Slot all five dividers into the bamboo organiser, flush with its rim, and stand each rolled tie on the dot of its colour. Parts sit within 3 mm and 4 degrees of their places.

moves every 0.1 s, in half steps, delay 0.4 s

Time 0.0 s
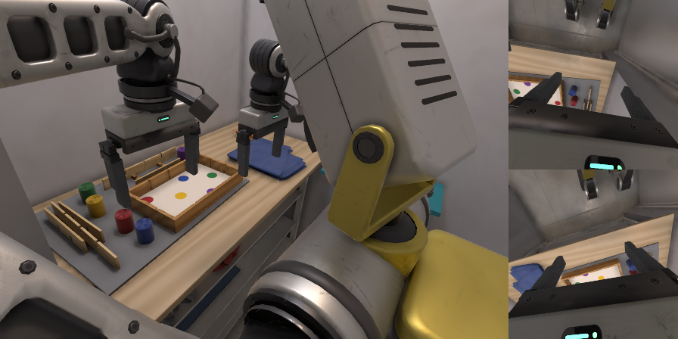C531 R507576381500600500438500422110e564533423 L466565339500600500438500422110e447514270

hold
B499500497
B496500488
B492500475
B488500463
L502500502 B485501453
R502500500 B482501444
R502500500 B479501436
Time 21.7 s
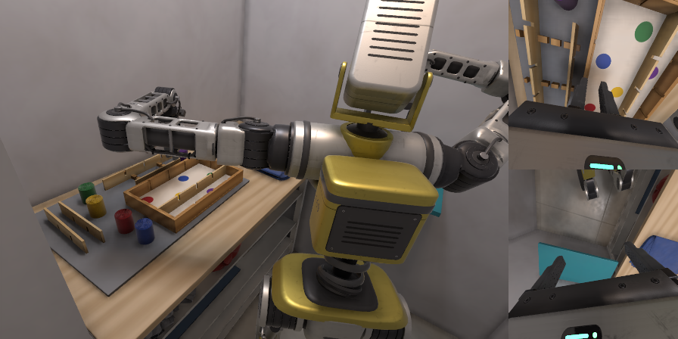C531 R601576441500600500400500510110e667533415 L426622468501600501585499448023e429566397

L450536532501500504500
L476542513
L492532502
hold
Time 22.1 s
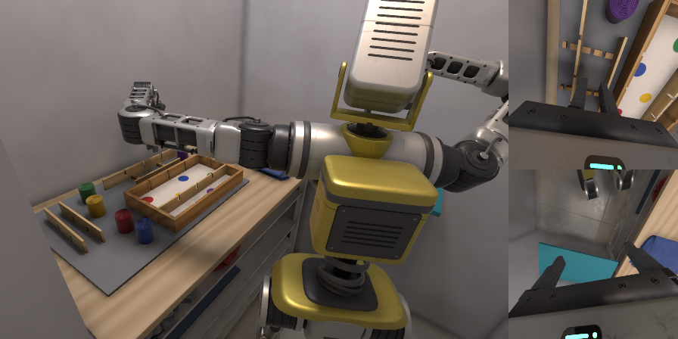C531 R601576441500600500400500510110e667533415 L407623480501600500585499448023e434569415

hold
L500504500
L500524500
L500544500
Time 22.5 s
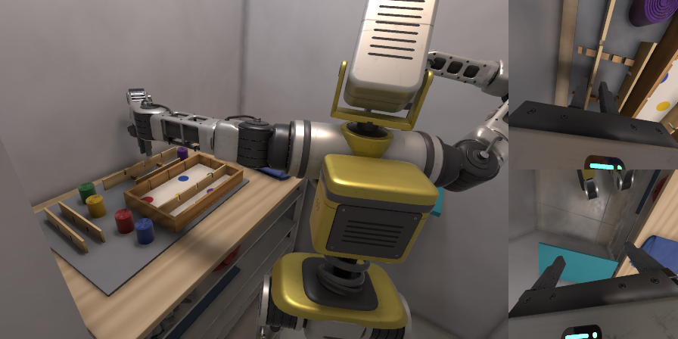C531 R601576441500600500400500510110e667533415 L402630482500600500585500448023e436571419

L498552500
L500548500
L500530500
hold
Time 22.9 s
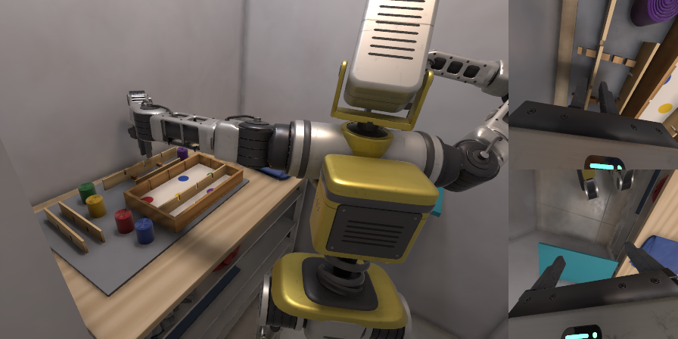C531 R601576441500600500400500510110e667533415 L402634482500600500585500448023e436572419

hold
L500498502500500500478
hold
hold
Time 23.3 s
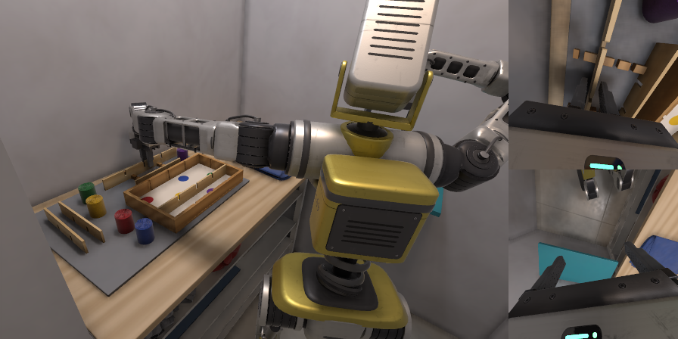C531 R601576441500600500400500510110e667533415 L402642482500600500585500448023e437575420

hold
hold
hold
L500476500
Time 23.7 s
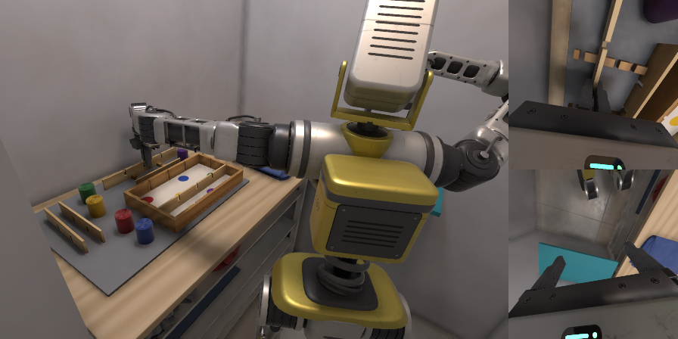C531 R601576441500600500400500510110e667533415 L402642483500600500586500448005e437575421

L502448500
L502416498
L507402494
L533428481
L560464464498500500500
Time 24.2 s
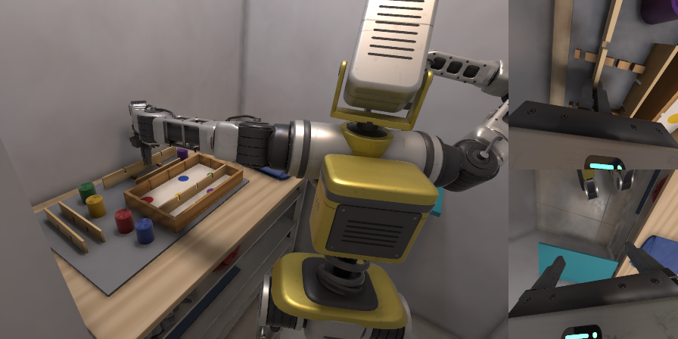C531 R601576442500600500400500510110e667533415 L402637483500600500585500448005e436573419

L576484453
L592494445
L603500438498500498500
L608502433
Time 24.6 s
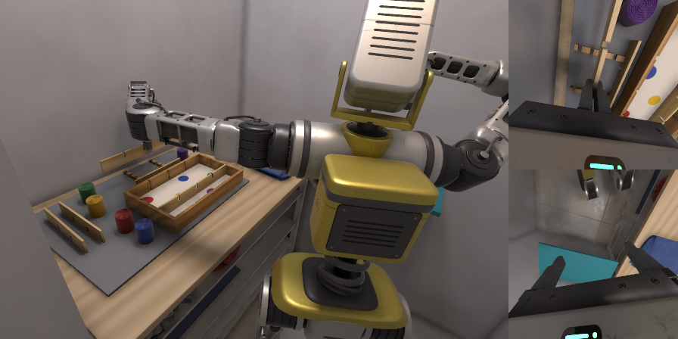C531 R601576441500600500400500510110e667533415 L409621478499600500585501448005e432568410

L603504436498500498500e494494444
L588512446e495498460
L567522461498500498500e499500476
L536530480
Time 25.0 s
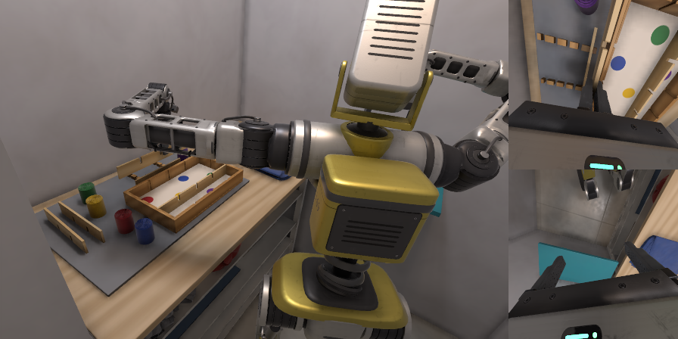C531 R601576441500600500400500510110e667533415 L430620465498600500585501448005e429565393

L511532494
hold
L500504500
hold
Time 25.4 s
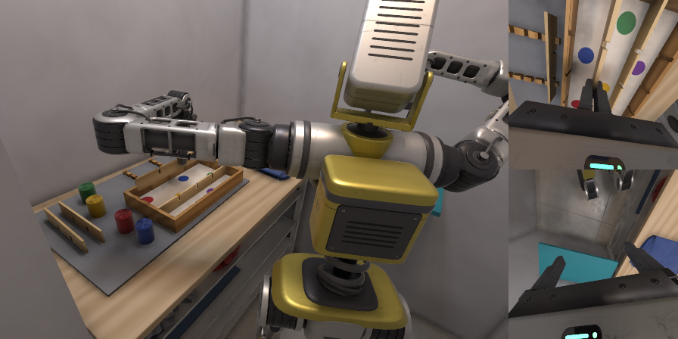C531 R601576441500600500400500510110e667533415 L444624457498600499585501448005e428565387

hold
L500506500
L500512500
L502510500498500500500
L504506499
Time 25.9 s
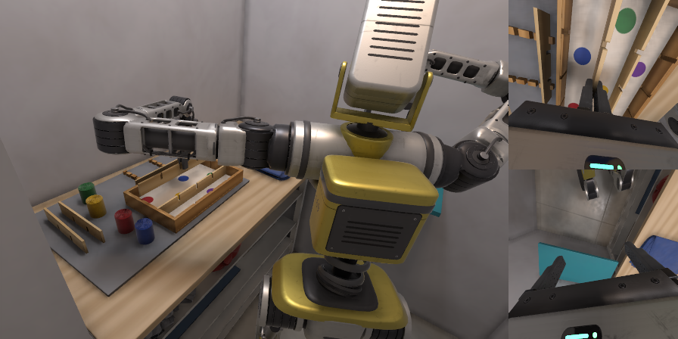C531 R601576441500600500400500510110e667533415 L444627456499600499585500448005e428565387

L505504497
L505504497
L504506501
L503508503
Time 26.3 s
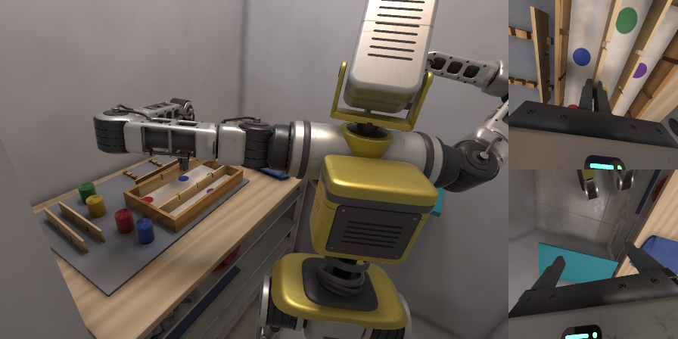C531 R601576441500600500400500510110e667533415 L444628456499600498585500448005e428565388

L499506504502502500500
L497504503
L497502503
L497502503
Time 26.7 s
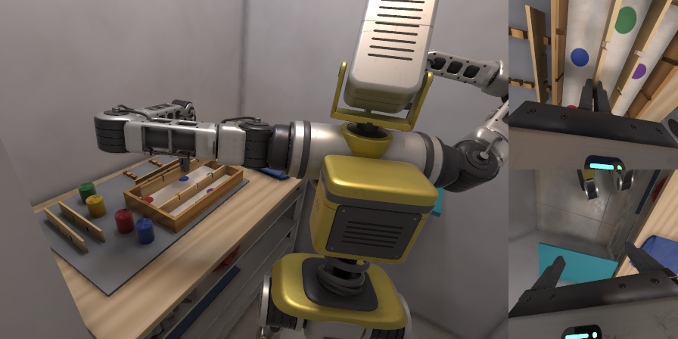C531 R601576441500600500400500510110e667533415 L445630456498600498586500448005e428565388

L500506500502500498500
L500510498
L500508498502500500500
hold
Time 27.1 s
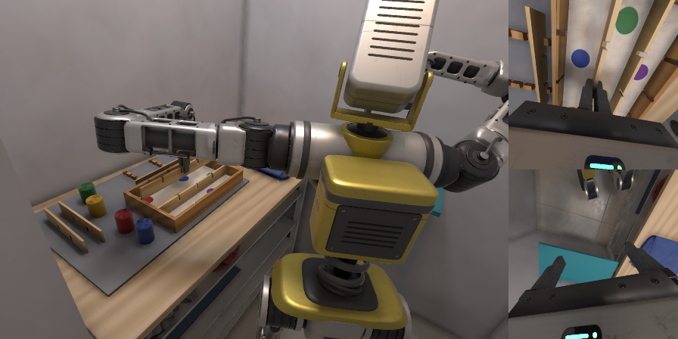C531 R601576441500600500400500510110e667533415 L444630457499600499585500448005e428565388

hold
hold
L500516500
L500534500
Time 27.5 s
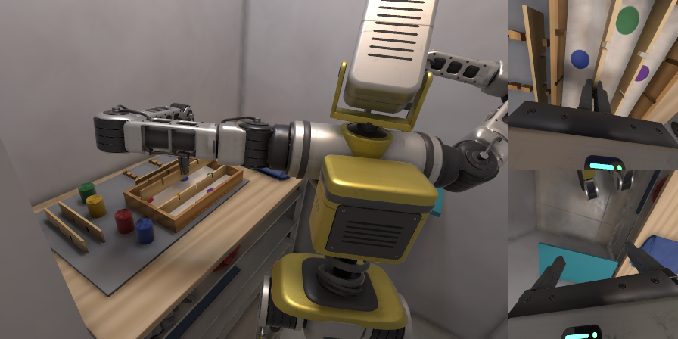C531 R601576441500600500400500510110e667533415 L444632456500600500585500448005e428565387

L500538500
L500532500500500500513
L500520500
hold
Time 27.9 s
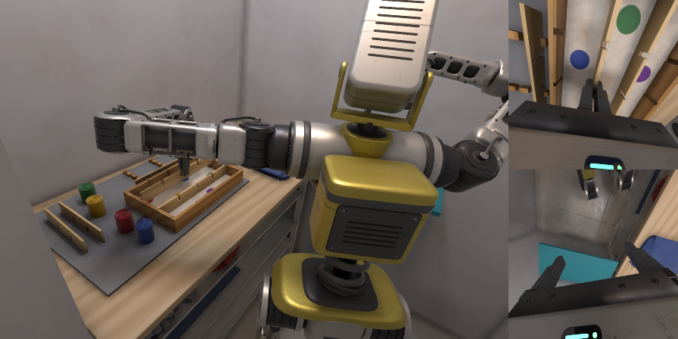C531 R601576441500600500400500510110e667533415 L444636456500600500585500448005e428565388

hold
hold
hold
L500472500
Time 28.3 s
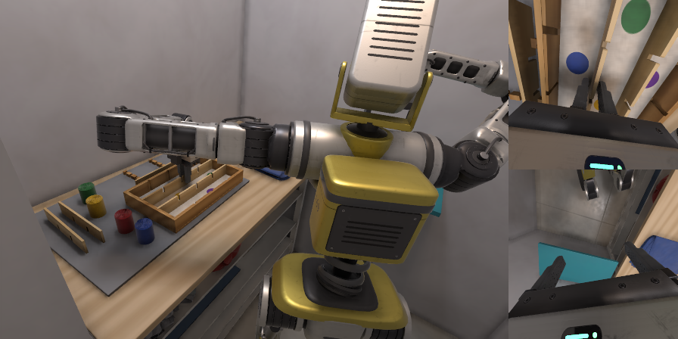C531 R601576441500600500400500510110e667533415 L444640456500600500585500448018e428565389

L498444502
L486420509
L465414520500500500504
L431442540
L406482556
L406514556
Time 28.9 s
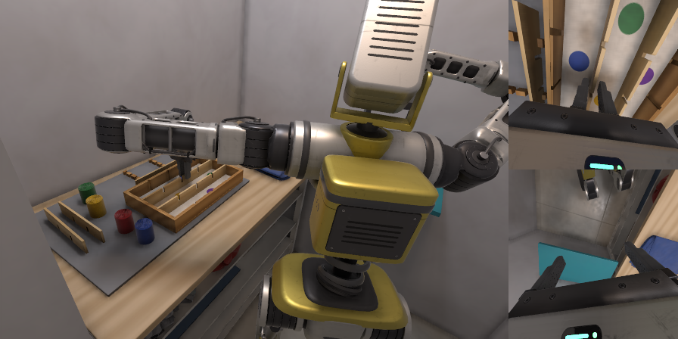C531 R601576441500600500400500510110e667533415 L444632457500600500585500447018e428564387

L424532545
L457540526
L484540510
L496526501
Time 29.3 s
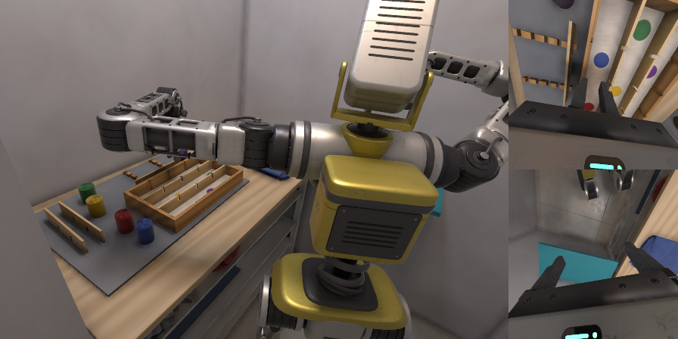C531 R601576441500600500400500510110e667533415 L428622466501600500585500448022e429566396

L500510500
hold
hold
L500524500
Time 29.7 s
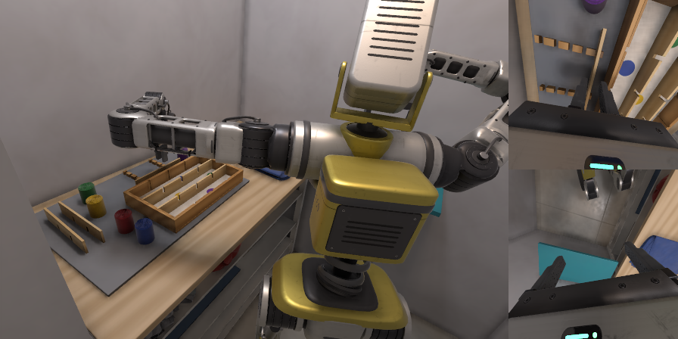C531 R601576441500600500400500510110e667533415 L420630471500600500585500448022e430567400

L500546500
L502552500
L500546500
L500528498
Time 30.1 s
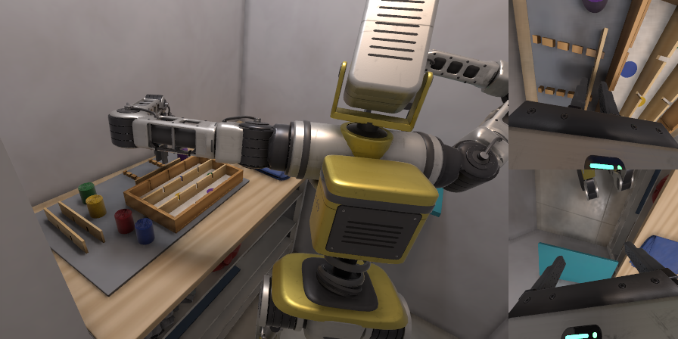C531 R601576441500600500400500510110e667533415 L420631471500600500585500448022e430568400

hold
L500500500
L500500500500500500478
hold
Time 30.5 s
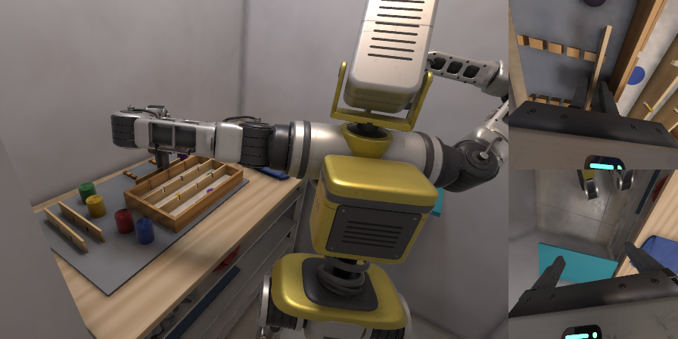C531 R601576441500600500400500510110e667533415 L420641471500600500585500448022e430569402

L500500500
hold
hold
hold
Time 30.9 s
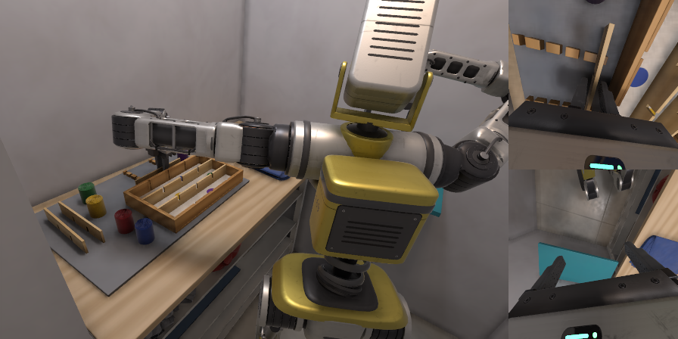C531 R601576441500600500400500510110e667533415 L420642471500600500585500448005e430569402

L500474500
L500446500500498500500
L502416500500496500500
L505402497500492500500
L517426486500472500500
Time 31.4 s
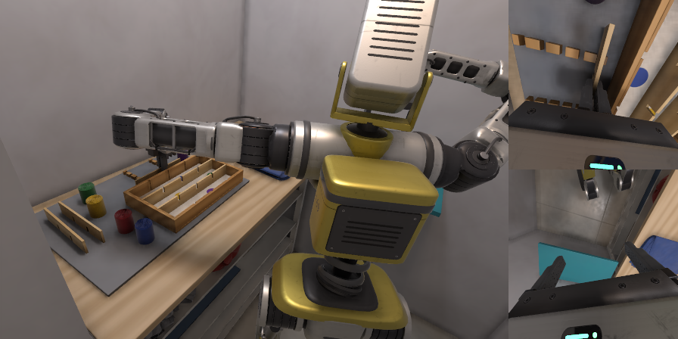C531 R601576442500600500400500510110e667533415 L420640471500600500585500447005e430569401

L527462476498450500500
L533486472498440500500
L535496472498440500500
L535500472498440498500
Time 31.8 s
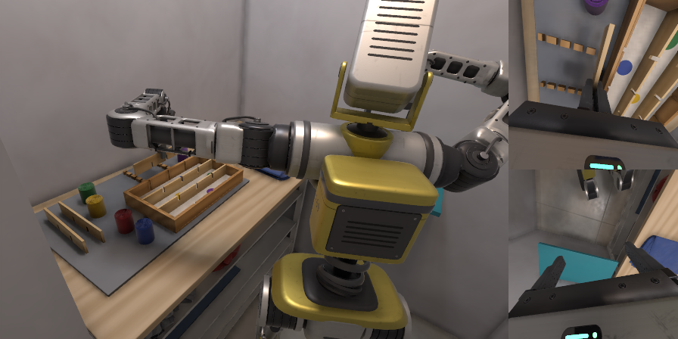C531 R601576441500600500400500510110e667533415 L422622470500600500590500457005e429566397

Re502500500 L535500472498440498500e499502476
L535500472498440500500
L535500474500440500500
L533502472498438498500
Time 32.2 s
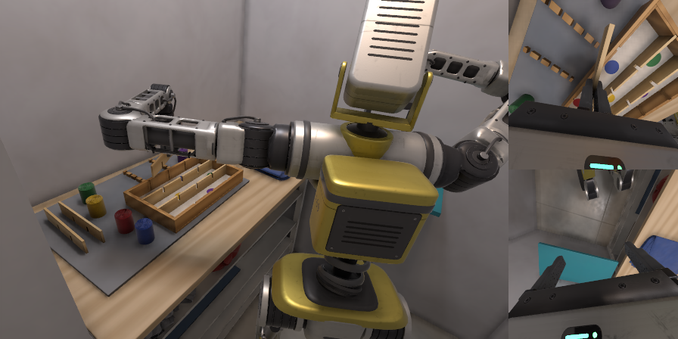C531 R601576441500600500400500510110e667533415 L430620463500600499600500501005e428565392

L533500472498438498500
L535500472500440498500
L535502472500442498500
L530508477500448498500
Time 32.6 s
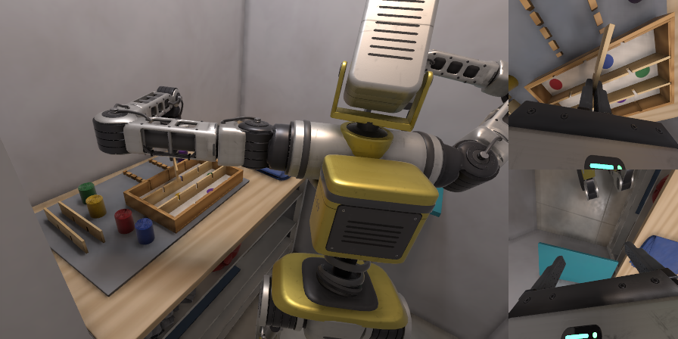C531 R601576441500600500400500510110e667533415 L437620457501600498589500545005e428565387

L525518482500456498500
L516528488498474498500
L505530495498490500500
L500520500500498500500
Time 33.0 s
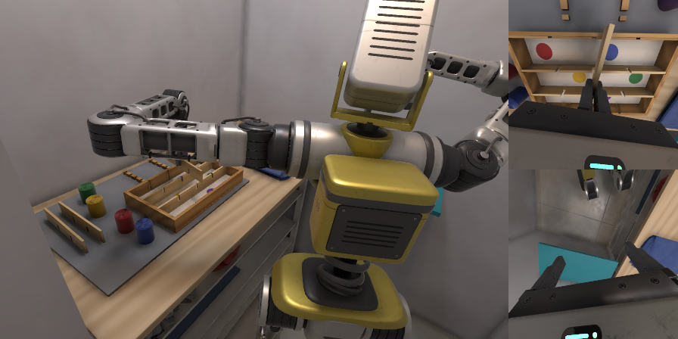C531 R601576441500600500400500510110e667533415 L444621451502600499562500578005e428563381

L500508500
hold
hold
L498506500e498510498
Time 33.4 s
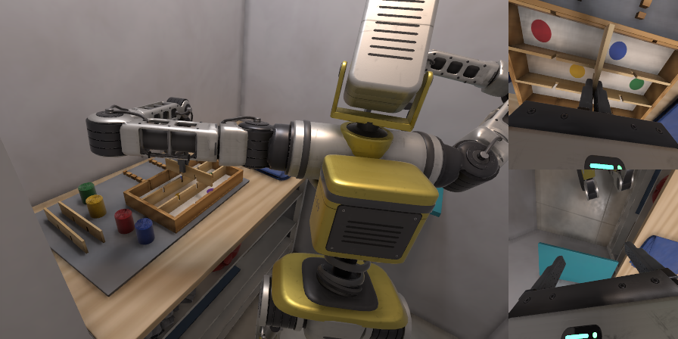C531 R601576441500600500400500510110e667533415 L446626450503600498552500585005e428563381

L498510500e500510500
L501508504e500500500
L503506503
L503504503
L501504506
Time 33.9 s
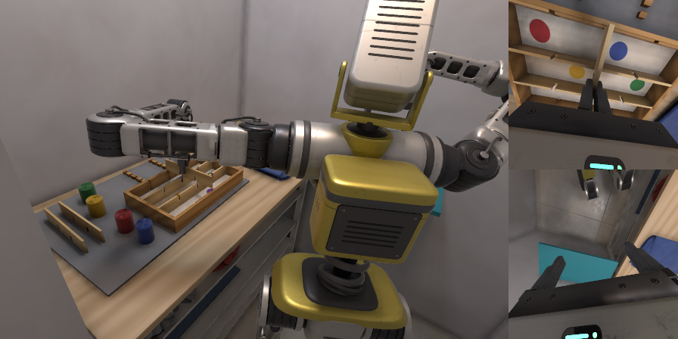C531 R601576441500600500400500510110e667533415 L446627450503600498552500585005e428564381

L501506504
L498508502
L496506501502502502500
L498504498
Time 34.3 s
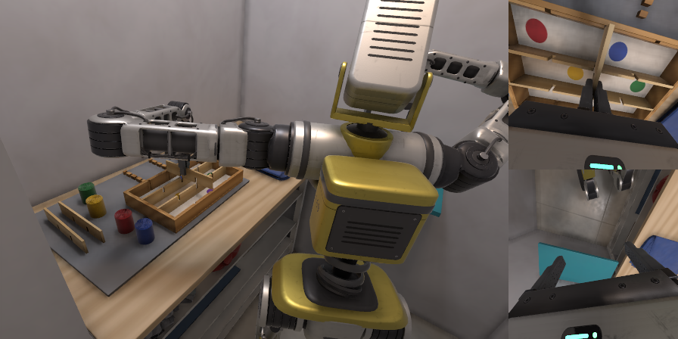C531 R601576441500600500400500510110e667533415 L446629450503600498552500585005e428564382

L497504497
L497506495501500504500
L500508498503500505500
L502508500503500503500
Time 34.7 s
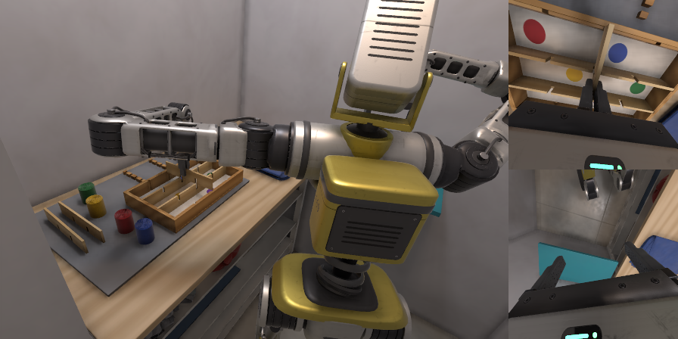C531 R601576441500600500400500510110e667533415 L446630451503600499552499585005e428564382

L502506502
hold
hold
hold
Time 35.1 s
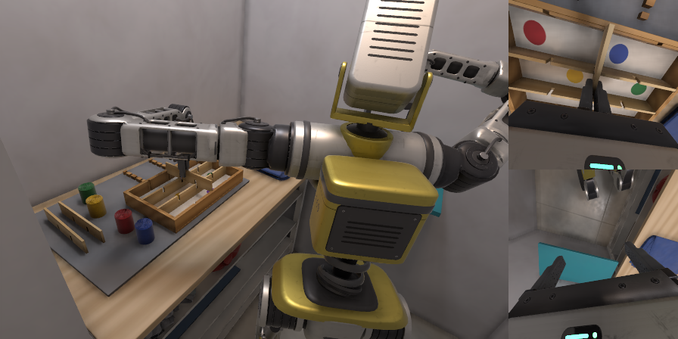C531 R601576441500600500400500510110e667533415 L446631450501600500552499585005e428564381

L500518498
L500534498
L500538500
L500532502500500500513
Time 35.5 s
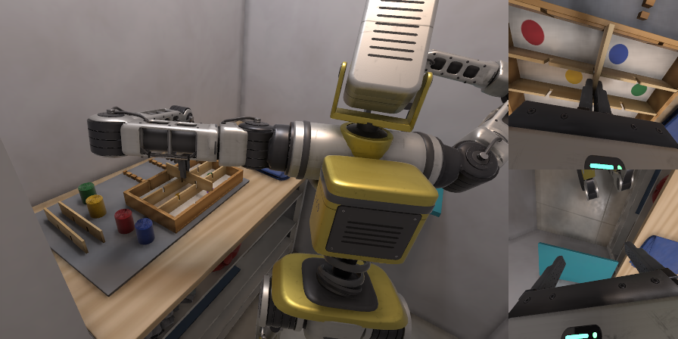C531 R601576441500600500400500510110e667533415 L446632450500600500552499585005e428564381

L500520500
hold
hold
hold
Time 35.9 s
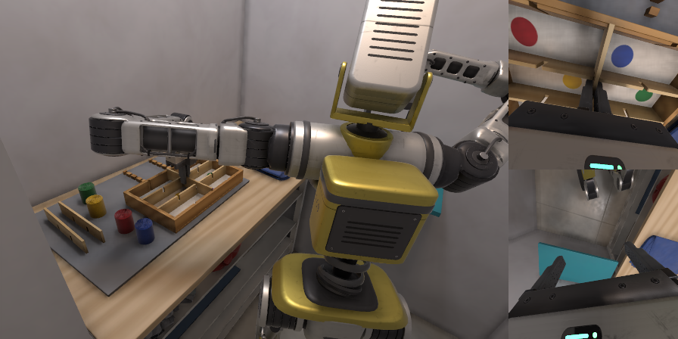C531 R601576441500600500400500510110e667533415 L446639450501600500552499585007e428564383

hold
L500474500
L498444498
L488420490
L473414479500500500504e504500460
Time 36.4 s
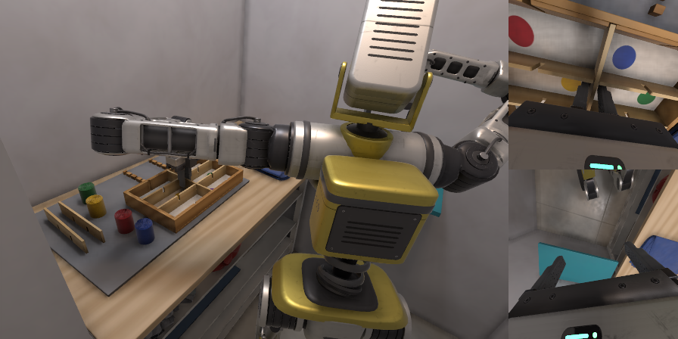C531 R601576441500600500400500510110e667533415 L446640450501600500552499585018e428564383

L441442454e509498441
L411480432e516492423
L399498422e520490424
L399502422e521494436
